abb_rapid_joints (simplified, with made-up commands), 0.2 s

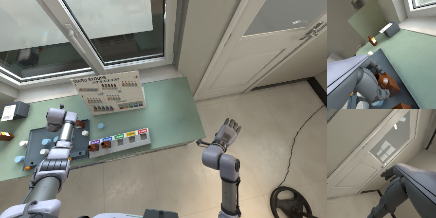R joints -26 7 135 139 58 -140, 390 -305 245, 37 -38 -85, 75 -42 52, 96, tips 15 -12 123, 26 105 124, 5 106 125, -16 106 122, -40 102 103. L joints 11 35 51 -2 -70 99, 349 702 88, 0 0 -100, 30 -95 0, 36, tips 14 -21 124, 23 -73 125, 5 -73 125, -11 -40 58, -27 -39 53. Torso joints 609. Base. Camera 216 5 916, 36 4 -93, 10 -99 0
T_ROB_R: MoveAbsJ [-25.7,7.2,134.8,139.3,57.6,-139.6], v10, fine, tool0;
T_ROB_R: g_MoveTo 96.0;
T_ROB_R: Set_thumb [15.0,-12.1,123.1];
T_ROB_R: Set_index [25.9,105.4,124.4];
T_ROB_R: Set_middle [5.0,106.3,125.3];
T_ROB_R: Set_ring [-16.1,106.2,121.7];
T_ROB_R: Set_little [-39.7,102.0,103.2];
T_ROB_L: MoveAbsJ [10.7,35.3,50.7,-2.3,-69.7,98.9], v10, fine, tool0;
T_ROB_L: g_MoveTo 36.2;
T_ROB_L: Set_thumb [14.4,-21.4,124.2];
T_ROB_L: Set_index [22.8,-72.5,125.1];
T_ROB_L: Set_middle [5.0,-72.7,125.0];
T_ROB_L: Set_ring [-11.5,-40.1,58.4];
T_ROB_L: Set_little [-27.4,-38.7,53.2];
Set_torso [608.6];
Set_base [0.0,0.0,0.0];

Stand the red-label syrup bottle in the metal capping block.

T_ROB_R: MoveAbsJ [-25.7,7.1,134.8,139.2,57.5,-139.6], v10, fine, tool0;
T_ROB_R: Set_thumb [15.0,-12.0,123.1];
T_ROB_L: MoveAbsJ [5.2,40.3,64.8,3.6,-79.3,99.0], v300, fine, tool0;
T_ROB_L: g_MoveTo 21.7;
T_ROB_L: Set_thumb [17.4,-49.5,116.1];
T_ROB_L: Set_index [21.8,-57.2,121.3];
T_ROB_L: Set_middle [5.0,-58.2,120.3];
T_ROB_L: Set_ring [-11.4,-40.6,57.6];
T_ROB_L: Set_little [-27.2,-38.9,52.5];
Set_base [0.1,0.1,0.0];
